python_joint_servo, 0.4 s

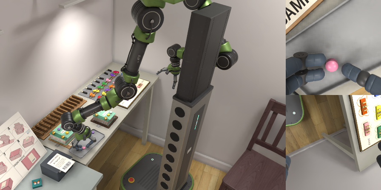R joints 0 -48 132 0 -100 0, 190 -221 189, 41 0 -91, 91 0 41, 126, tips 0 -75 146, 12 74 147, -12 74 147. L joints 56 7 59 3 -105 4, 257 471 8, 0 0 -100, -50 -87 0, 21, tips 0 19 129, 12 -18 131, -12 -18 131. Torso joints 834. Base. Camera -586 1140 1179, 47 -66 -59, -78 -62 8
right.servo_j([-0.002, -0.836, 2.299, -0.001, -1.742, 0.002])
right.gripper.move(0.126)
right.move_thumb(0.000, -0.075, 0.146)
right.move_index(0.012, 0.074, 0.147)
right.move_middle(-0.012, 0.074, 0.147)
left.servo_j([0.971, 0.116, 1.027, 0.051, -1.838, 0.072])
left.gripper.move(0.021)
left.move_thumb(0.000, 0.019, 0.129)
left.move_index(0.012, -0.018, 0.131)
left.move_middle(-0.012, -0.018, 0.131)
torso.move(0.834)
base.move(0.000, 0.000, 0.000)

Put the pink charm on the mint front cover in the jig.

right.servo_j([-0.005, -0.836, 2.299, 0.000, -1.742, 0.006])
left.servo_j([0.972, 0.127, 0.995, 0.050, -1.818, 0.070])
left.gripper.move(0.020)
left.move_thumb(0.000, 0.018, 0.130)
left.move_index(0.012, -0.016, 0.131)
left.move_middle(-0.012, -0.016, 0.131)
